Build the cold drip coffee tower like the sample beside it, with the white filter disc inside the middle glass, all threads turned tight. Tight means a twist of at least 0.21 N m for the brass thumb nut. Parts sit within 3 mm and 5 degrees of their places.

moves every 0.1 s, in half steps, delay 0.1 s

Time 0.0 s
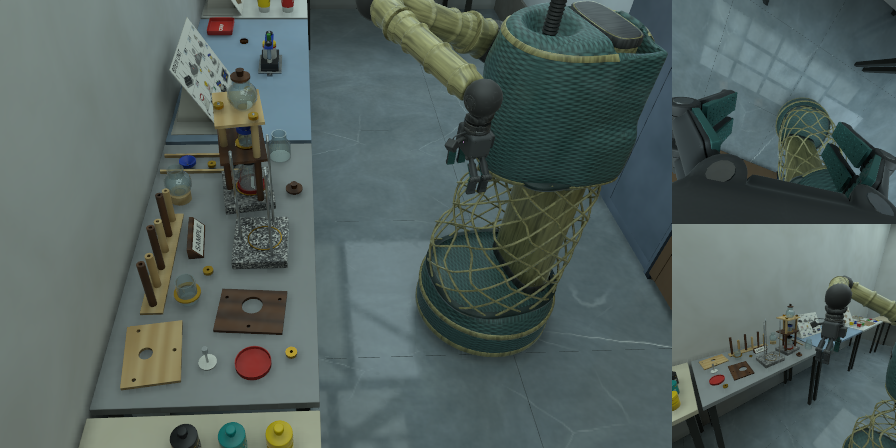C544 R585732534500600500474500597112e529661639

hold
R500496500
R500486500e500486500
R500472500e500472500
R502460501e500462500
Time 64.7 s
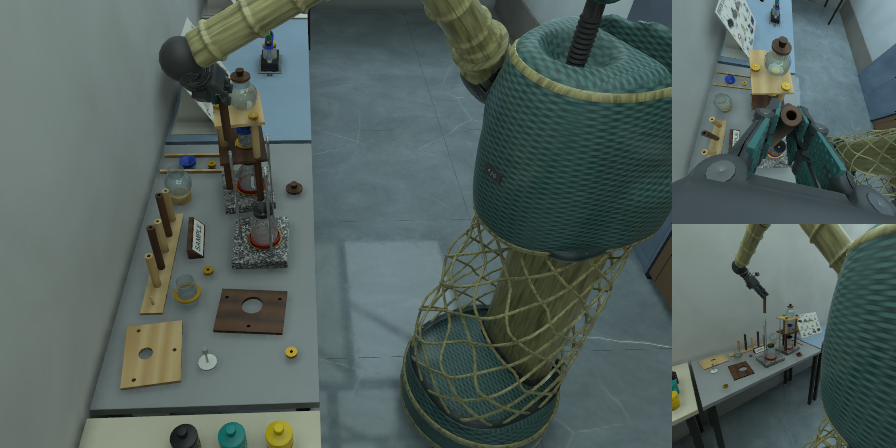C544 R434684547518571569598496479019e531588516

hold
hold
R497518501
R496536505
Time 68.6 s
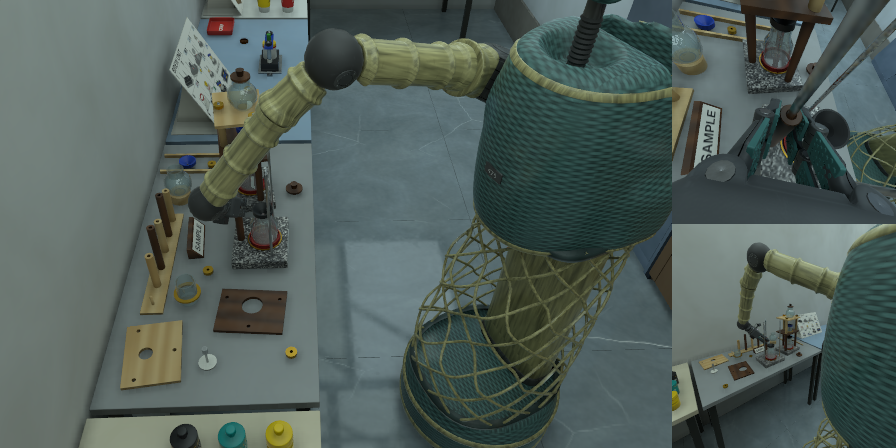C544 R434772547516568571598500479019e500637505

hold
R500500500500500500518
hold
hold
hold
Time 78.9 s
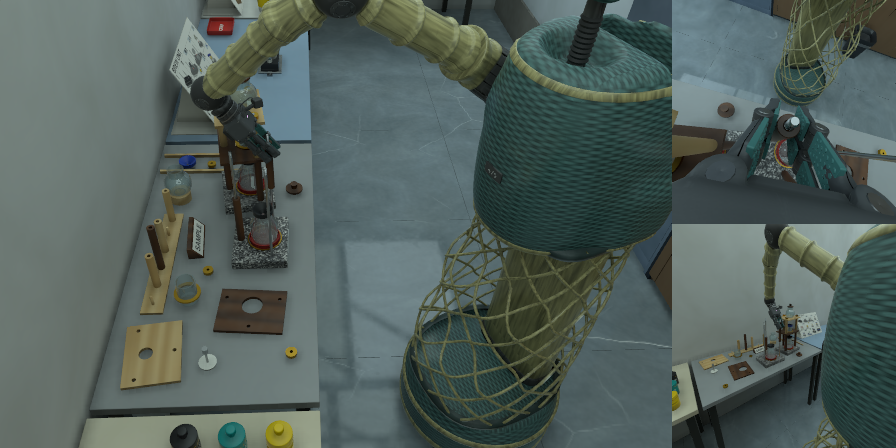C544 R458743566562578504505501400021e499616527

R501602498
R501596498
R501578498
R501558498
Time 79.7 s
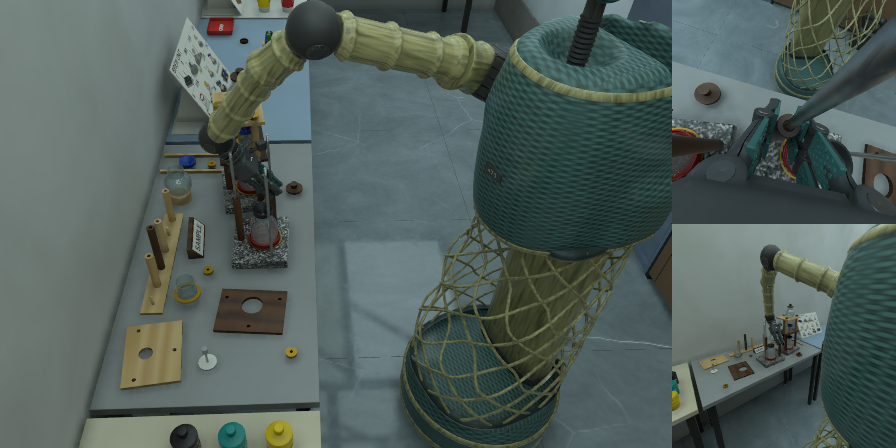C544 R458772566562579504505501400021e490633527

hold
R501500498500500500517
R499500497
hold
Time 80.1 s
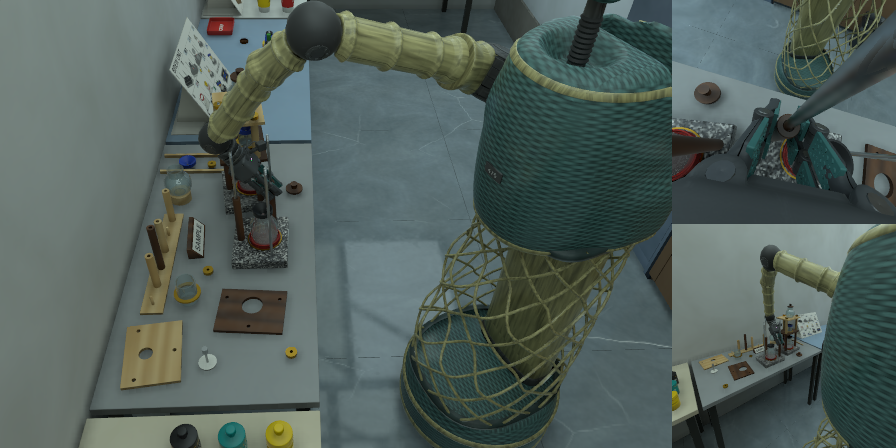C544 R458772566562579504505501400035e489634527

hold
R500498500
hold
hold
hold
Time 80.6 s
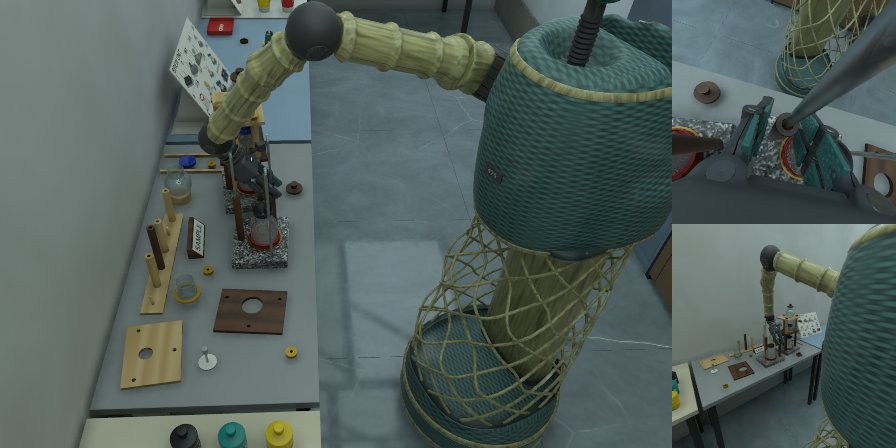C544 R458772566562579504505501400038e489634527

R481478500
R461456497e504482514
R451444496
R451444496
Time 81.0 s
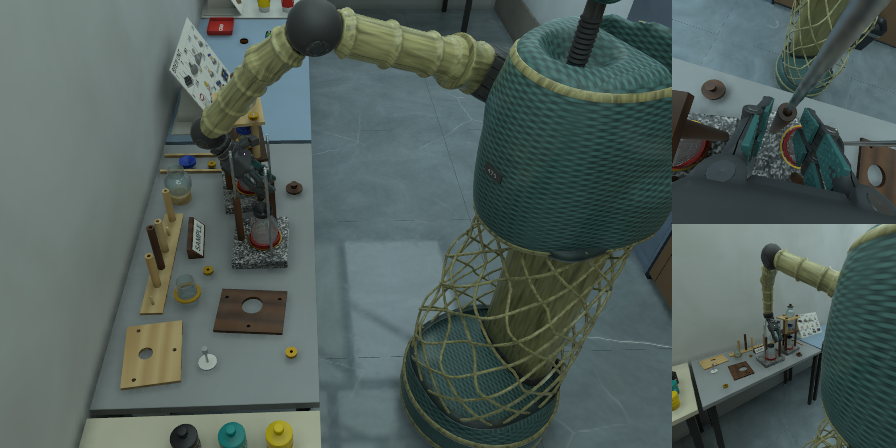C544 R451764566562579504505501400038e490631529

R448436499
R444428498
R441418499
R442414501
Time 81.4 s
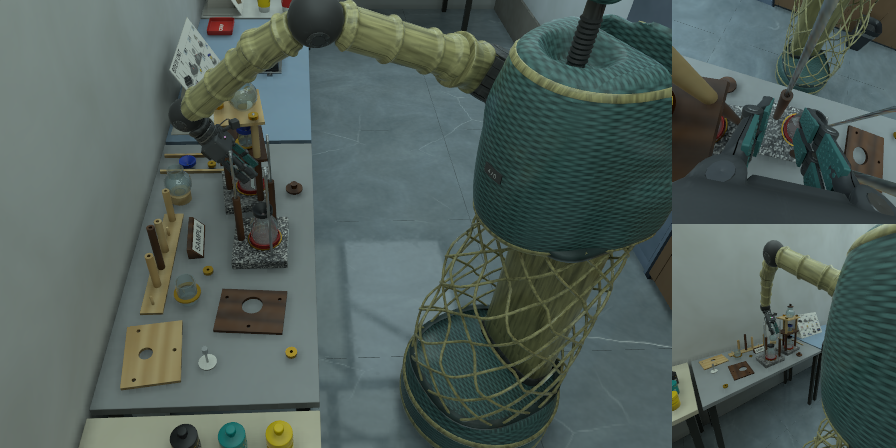C544 R437747566562579504505501400038e491627532

R443410500500494500500
R445408494500488500500
R450408485500478500500
R453410476500470500506
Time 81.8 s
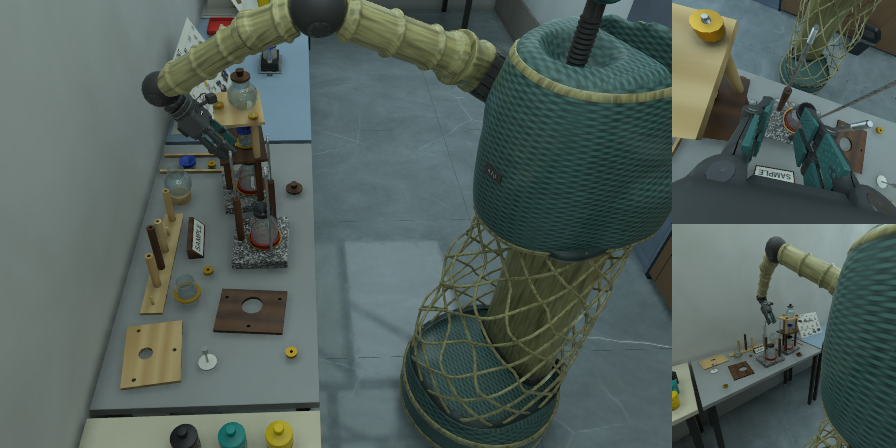C544 R426729564561579509514501401038e492623533

R459416459500466500500
R463428441500462500500
R468456421501460498500
R471486406501458498500
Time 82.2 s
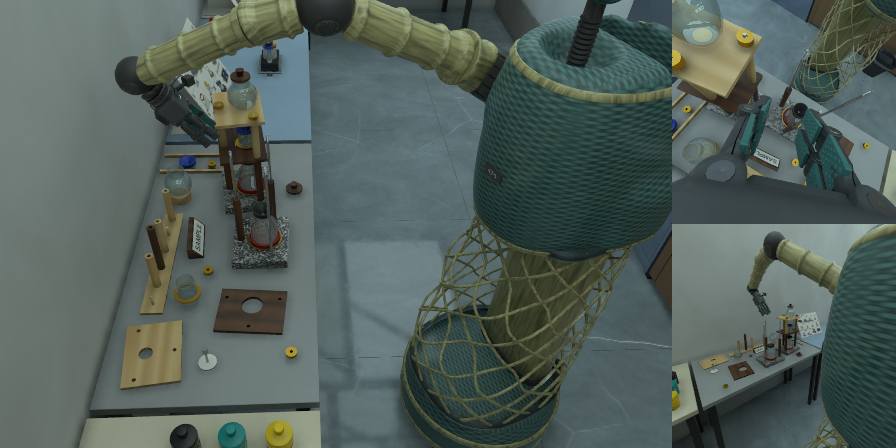C544 R417714550555579527543501410044e496622526

R472520402500458500500
R470540407500456500500
R468554415500456500500
R465562423500456500500
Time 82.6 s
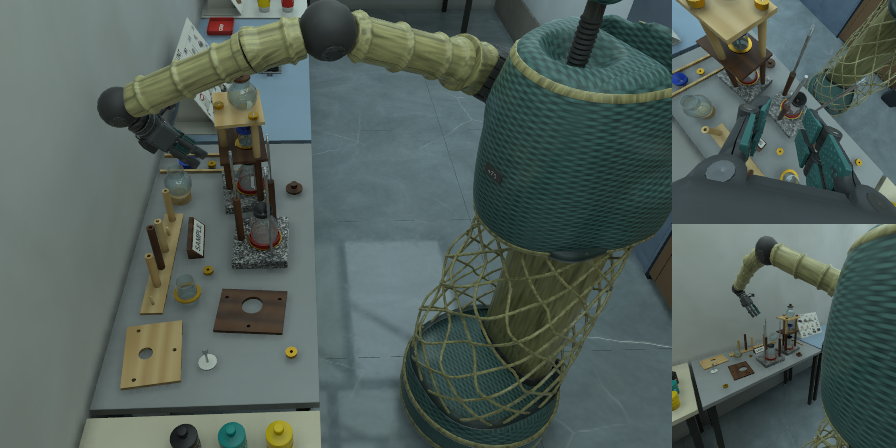C544 R411721533545579542567501426044e497632515

R463570428498454499500
R459574433498454499500
R456576438499456502500
R452580441499456502500
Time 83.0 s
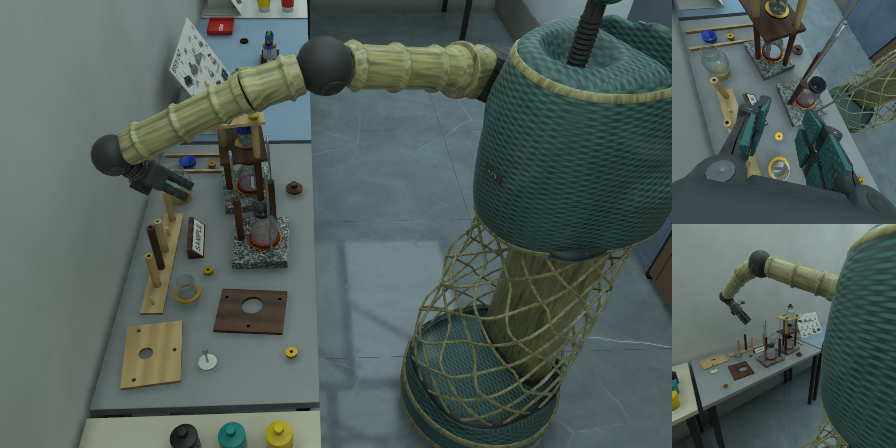C544 R400738516527578556590500456044e495647507

R450582447499458502500
R448584453497458501500
R447586463497460501500
R448586474499462502500
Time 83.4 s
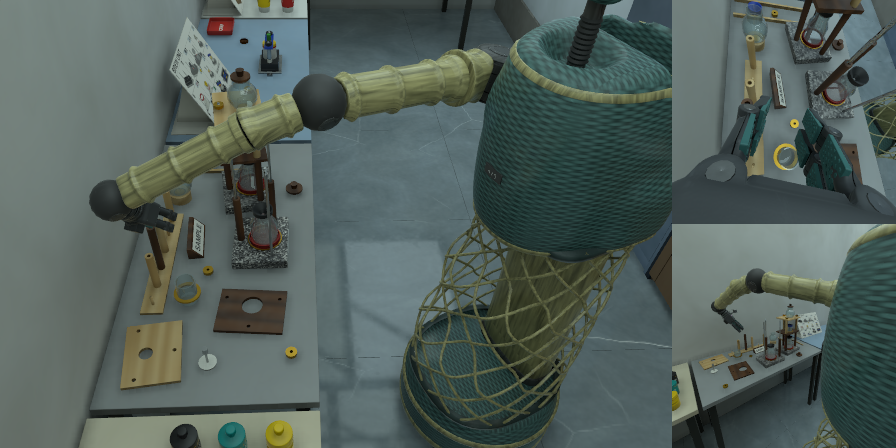C544 R390754508512579560598499481044e492666505

R453582490500468500500
R459570507499474502500
R473554524499480502500
R485534533499486502500
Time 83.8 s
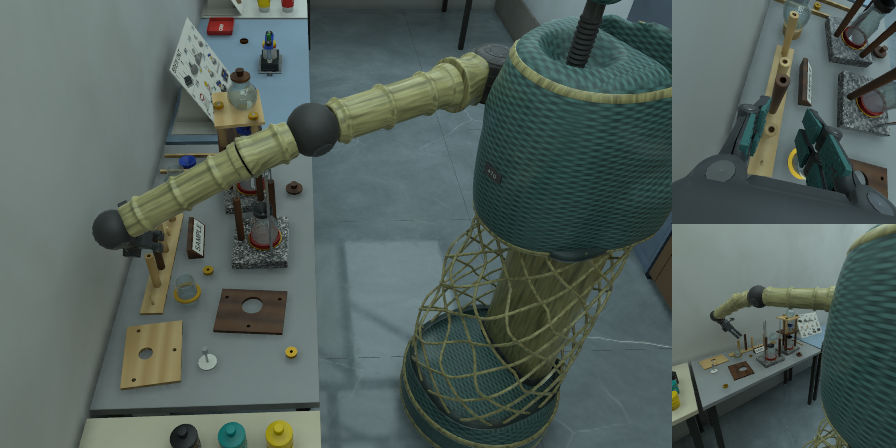C544 R382769508500579562600499501044e489681508

R494518523499492502500
R499504510
R499500502
hold
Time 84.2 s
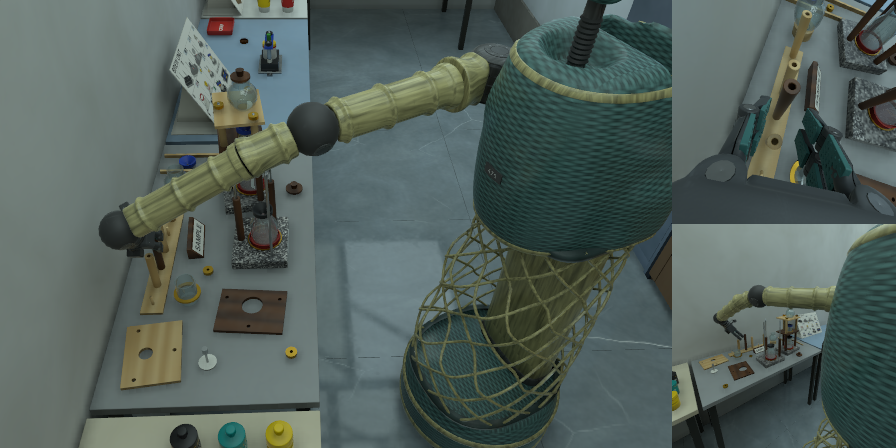C544 R381772511497579562600500505044e489680508

R499500502
R497504516
R494510530
R494514536
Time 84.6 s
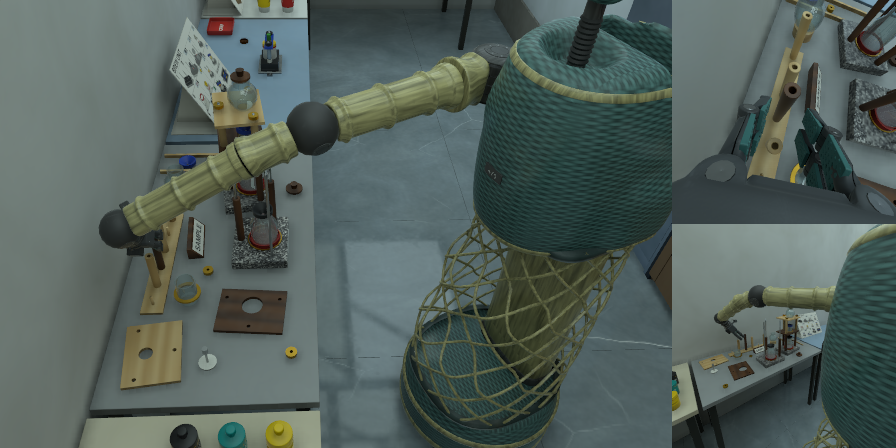C544 R380773514497579562600500505044e489680509

R496514537
R498514535
R500512532
R500508523
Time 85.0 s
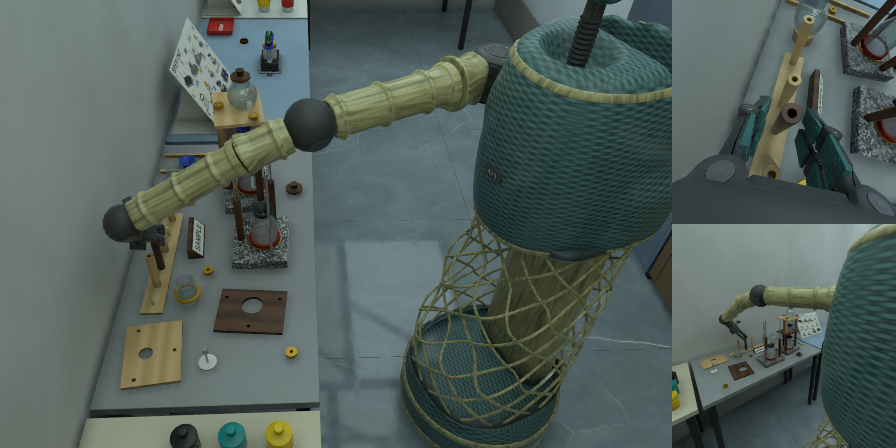C544 R380776523497579562600500505044e487679511

R499504515
R500502506
hold
R503500499500500500465
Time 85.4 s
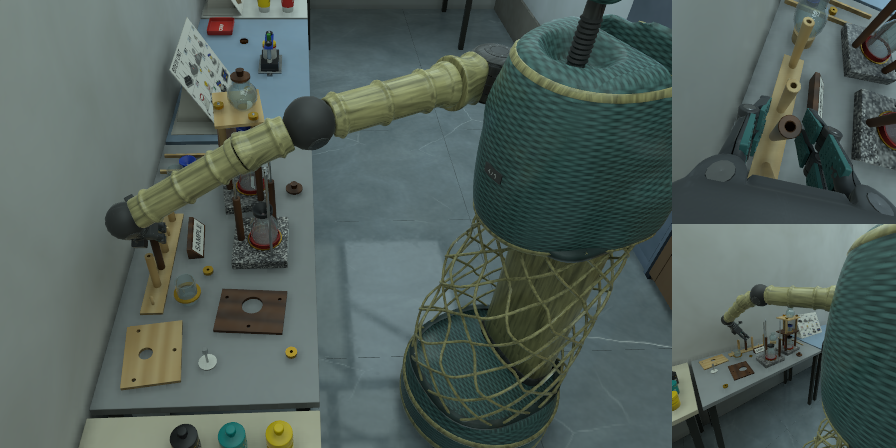C544 R380777524497579562600500505044e487679511

hold
R500498500
hold
hold
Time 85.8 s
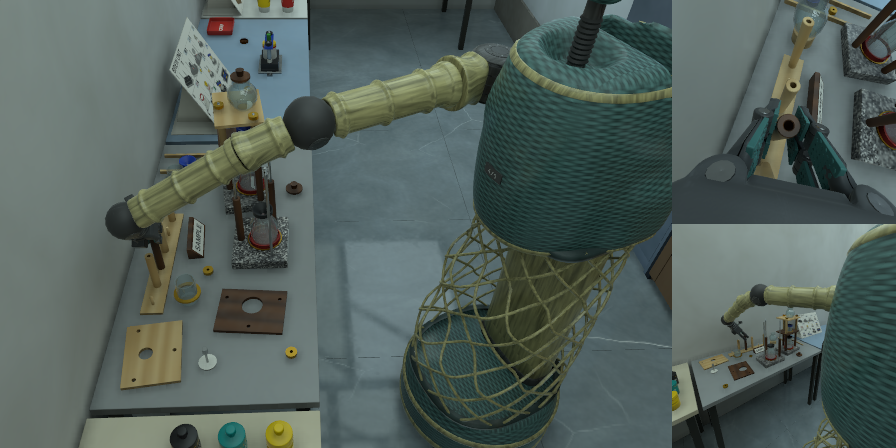C544 R380777524497579561600500505021e487678511

hold
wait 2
R500486500
R500468500
R501442498
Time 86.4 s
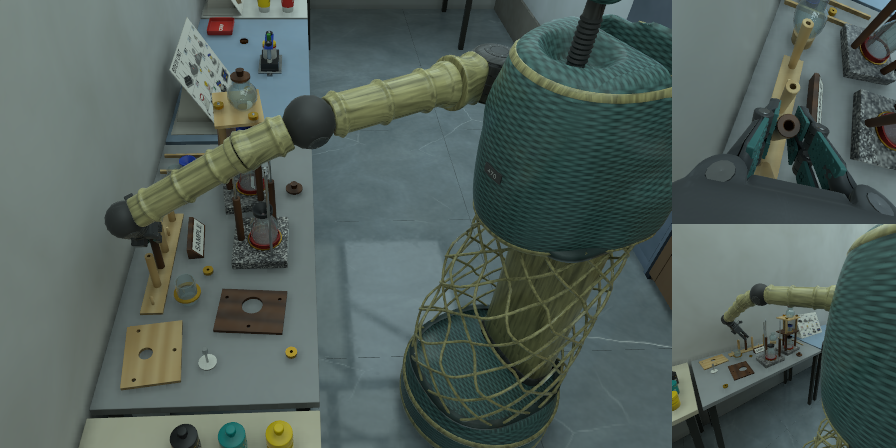C544 R380774524497579561600499505021e487676511

R503424499e508436496
R509406503500506500500
R518398508500514500500
R531398508500526500500
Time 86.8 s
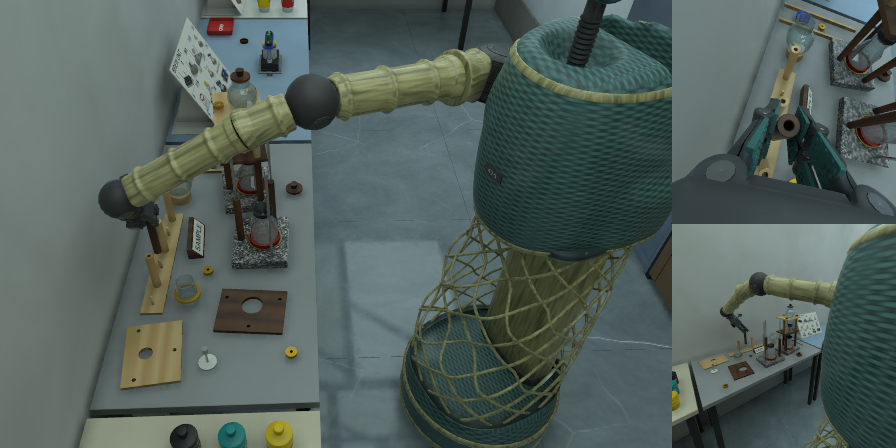C544 R382755525499579561600500501021e490660510

R542400506501534498500
R554406502501540498500
R564410499501544498500
R569414496501548498500
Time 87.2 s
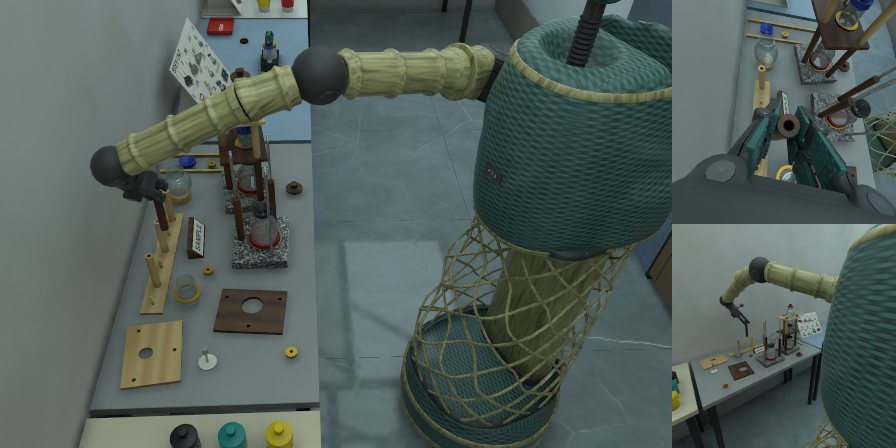C544 R393735525516579559596500473021e494645509

R572416495499550496500
R572422495499548496500
R572422495499548497500
R568420498501550498500
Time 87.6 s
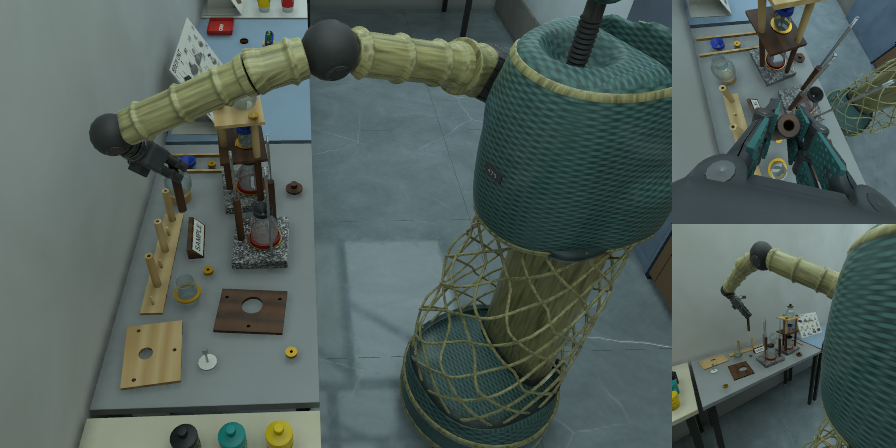C544 R410716525538579547578499438021e500631510

R566420504501550498500
R570428511499548497500
R576434518499548497500
R585438516499548497500
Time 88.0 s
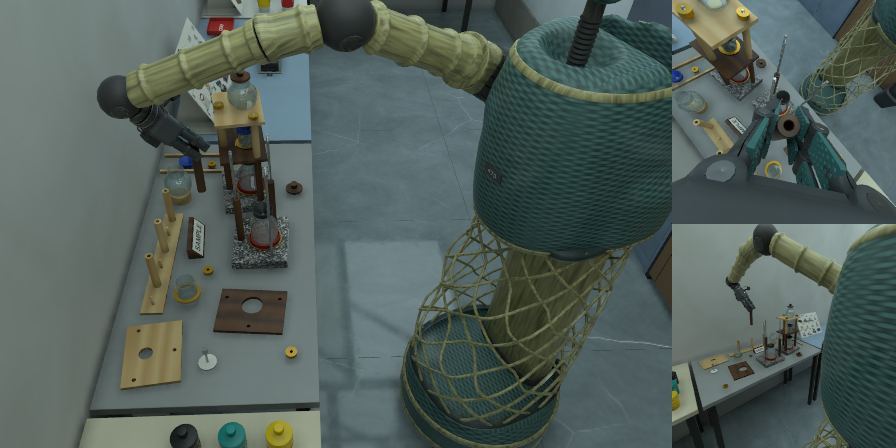C544 R423702527551579533555499417021e507616512

R590442514499548497500
R593446513499546497500e556426509
R595448513499544497500e563426509
R593452513499540497500
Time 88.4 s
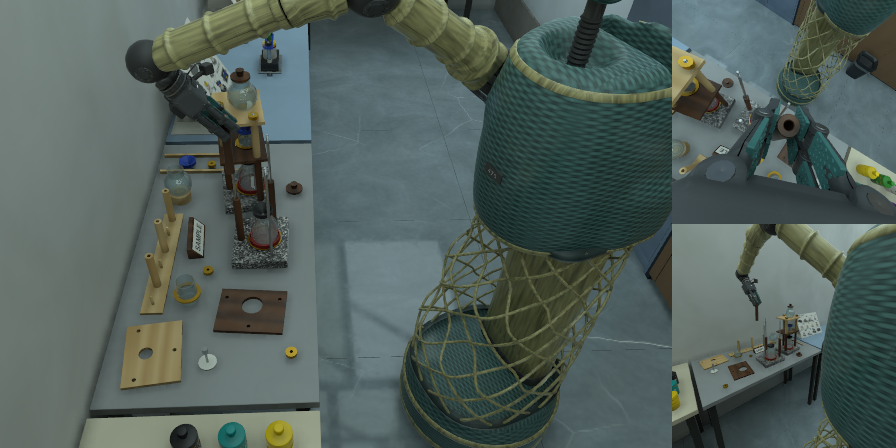C544 R443691530560579513524497403021e520599513

R589458511501536498500
R571470507501524498500
R549484504501514498500
R523494501
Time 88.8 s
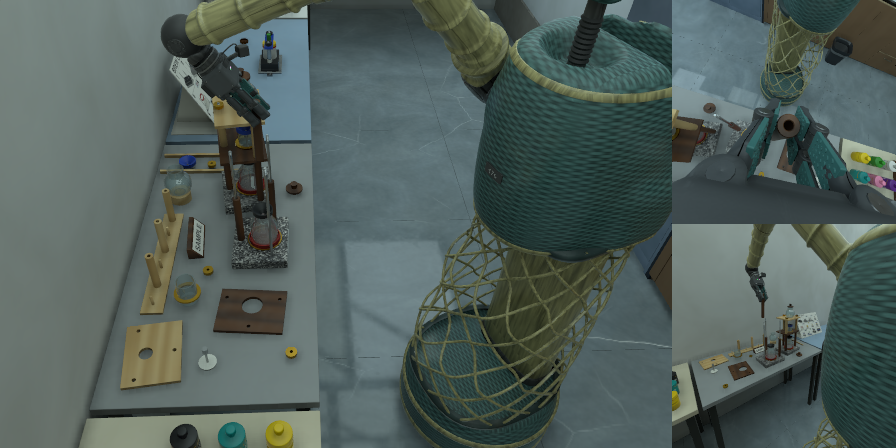C544 R459684532561579501505497400021e532590512

R506500500
R500500500
hold
hold
